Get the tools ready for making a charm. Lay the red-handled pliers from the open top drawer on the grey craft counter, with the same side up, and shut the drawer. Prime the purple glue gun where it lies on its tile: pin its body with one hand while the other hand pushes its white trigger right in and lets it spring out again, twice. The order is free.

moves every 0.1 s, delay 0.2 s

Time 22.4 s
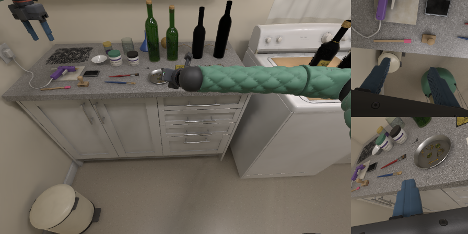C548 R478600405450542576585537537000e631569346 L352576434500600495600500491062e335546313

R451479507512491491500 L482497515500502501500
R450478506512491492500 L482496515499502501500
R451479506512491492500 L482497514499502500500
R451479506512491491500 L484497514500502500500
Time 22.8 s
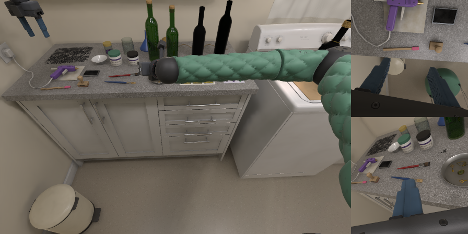C548 R459592408445536575583520552000e612561357 L344576441499600495599500488062e341544319

R451479506512491491500 L484497513500502501500
R450478505512491491500 L486496511500502501500
R451479505512491491500 L489497509
R450478505512491491500 L491497507500501501500
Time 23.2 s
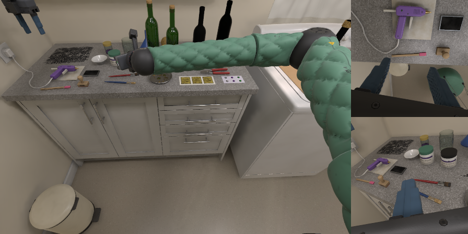C548 R434583411439530573576495565000e593550363 L336575448499600493599500484062e348542326

R451480506512491491500 L494497505
R450481507512491491500 L497497502
R449483508512491491500 L500497500
R449485508512491492500
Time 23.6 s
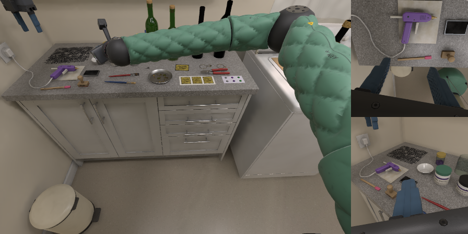C548 R414575414434527570566476572000e573538366 L332575451499600493599500483062e353541329

R450489510509493493500 L502498498
R451492511506495495500
R449493512 L502498498500501500500
R450496514
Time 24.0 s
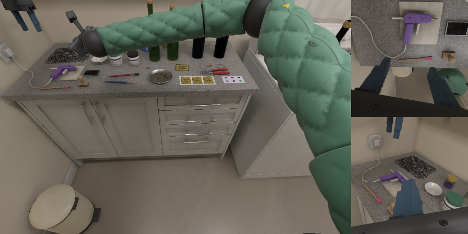C548 R392571419429525566553458573000e552529365 L332575451499600493599500483062e353540330

R450499515
R450501516
R453503515
R458504514
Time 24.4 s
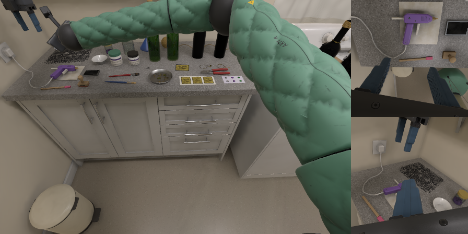C548 R367570426428524565551456574000e528530361 L332575451499600493598500482062e354540330

R467503511
R479500507
R492499504
R500499501
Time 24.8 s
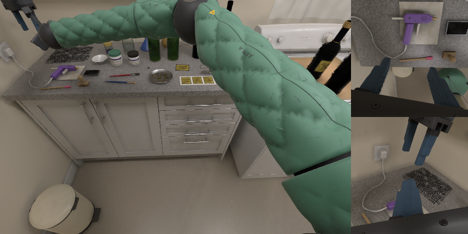C548 R352572432428524565551456574000e511533355 L333575451499600493598500482062e354540330

L503498498
hold
hold
hold
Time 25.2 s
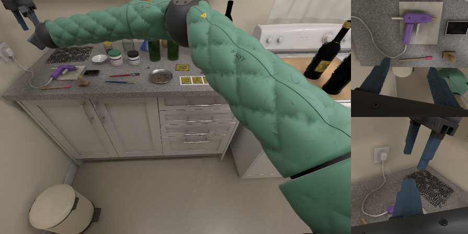C548 R351572432428524565552456574000e510534355 L333575451498600493598500482062e354540330

L502498497
R503500499
hold
hold
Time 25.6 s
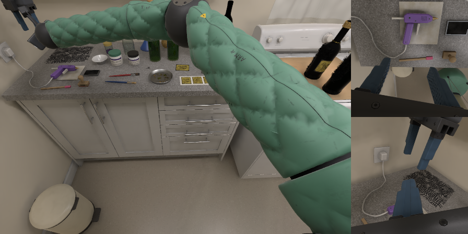C548 R351572432428524565552456574000e510534355 L333575451499600493598500482062e354540329

hold
R501499498
R501500498 L502500498
R502504498e488516496 L502503498e519503515
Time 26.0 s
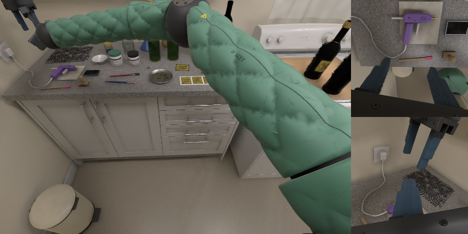C548 R351572432428524565552456574000e510534355 L333575451499600493598500482062e354540329

R502510499e488521496 L502509498e519509515
R502516499e487526496 L501514498e519518515
R501519499e488529496 L502519498e519524515
R501525498e488533496 L502524498e518527515
